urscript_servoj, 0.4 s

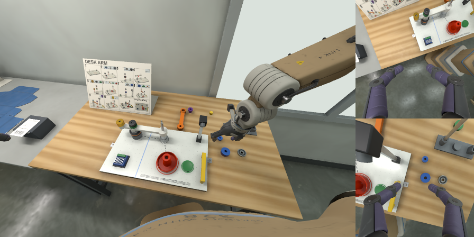R joints 113 36 -124 136 -67 -16 -76, 336 -267 974, 26 -4 -97, -16 -99 0, 60, tips 0 -39 146, 0 38 147. L joints 150 61 -118 115 -84 31 -166, 357 357 1189, 23 -19 -95, -64 -77 0, 50, tips 0 34 146, 0 -33 147. Torso joints 567. Base. Head -13 49. Camera 93 -16 1434, 64 -15 -75, -22 -98 0
servoj([1.9742, 0.6249, -2.1560, 2.3688, -1.1712, -0.2736, -1.3219]) # right
rq_move(134) # right
set_thumb([0.000, -0.039, 0.146]) # right
set_index([0.000, 0.038, 0.147]) # right
servoj([2.6127, 1.0649, -2.0638, 2.0031, -1.4631, 0.5408, -2.9024]) # left
rq_move(154) # left
set_thumb([0.000, 0.034, 0.146]) # left
set_index([0.000, -0.033, 0.147]) # left
set_torso([0.567])
set_base([0.000, 0.000, 0.0000])
set_head([-0.2219, 0.8494])

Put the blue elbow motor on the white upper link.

servoj([1.6681, 0.8911, -2.1500, 2.2534, -1.0488, -0.5620, -1.8210]) # right
rq_move(133) # right
servoj([2.6158, 1.0633, -2.0652, 2.0022, -1.4642, 0.5425, -2.9028]) # left
set_base([0.000, 0.000, -0.0001])
